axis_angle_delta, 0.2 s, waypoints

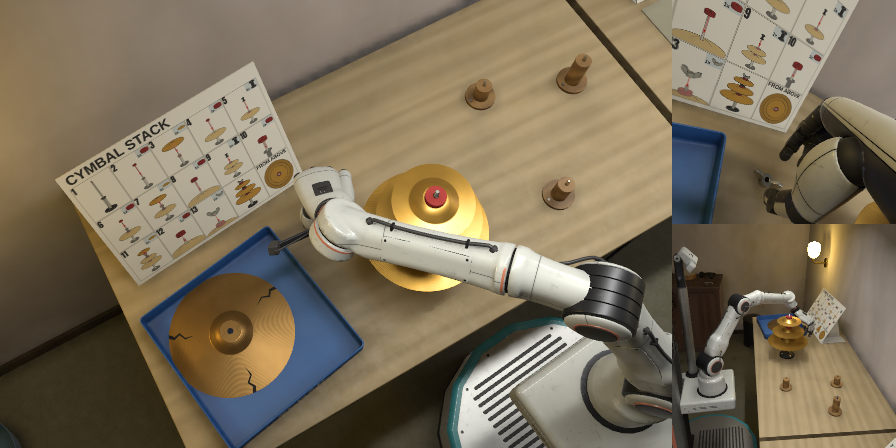R 691 348 63, -1 0 -100, 94 -33 -1, 27, tips 21 33 176, 21 100 178, 9 62 105, -14 57 94, -31 56 85. Camera 253 585 1335, 29 -20 -94, -55 -83 0

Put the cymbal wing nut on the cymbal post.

position: 0.0 -0.1 -2.5; rotation: 0.75 -0.56 -0.35 0.1; gripper: 2.7; thumb: 0.0 0.0 0.0; index: 0.0 0.0 0.0; middle: 0.0 0.0 0.0; ring: 0.0 0.1 0.0; little: 0.0 0.1 0.0
